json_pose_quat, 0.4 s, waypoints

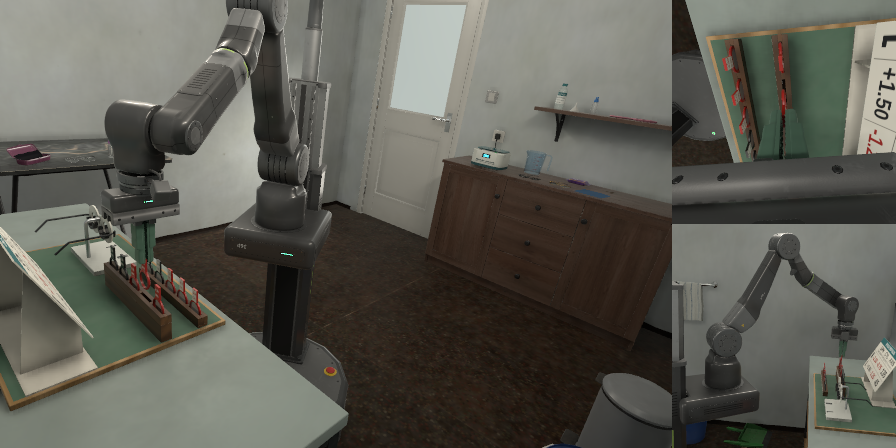R 577 -101 964, 0 0 -100, 83 -55 0, 3. Camera 1190 300 1311, -93 -11 -35, -16 98 12
{"arm": {"position": [0.577, -0.101, 0.964], "rotation": [0.000, 0.882, 0.472, -0.001], "gripper": 0.003}}

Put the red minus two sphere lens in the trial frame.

{"arm": {"position": [0.536, -0.152, 1.023], "gripper": 0.000}}
